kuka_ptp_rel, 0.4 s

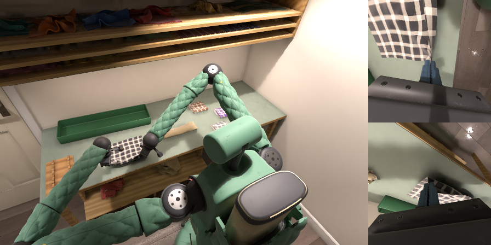R joints 119 0 -111 120 80 -66 80, 530 240 57, 41 9 -91, -64 74 -22, 2. L joints 105 89 -102 134 83 -83 117, 543 461 58, 21 0 -98, -93 31 -20, 2. Torso joints 456. Base. Camera -263 420 1045, 64 -36 -68, -45 -89 4

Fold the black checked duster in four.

R: PTP_REL {A1 -1.77, A2 -0.34, A3 -0.11, A4 0.34, A5 0.50, A6 0.51, A7 0.56}
R: GRIP(0.0)
L: PTP_REL {A1 -1.57, A2 -1.21, A3 -0.61, A4 -1.39, A5 3.68, A6 -2.94, A7 1.21}
L: GRIP(0.0)
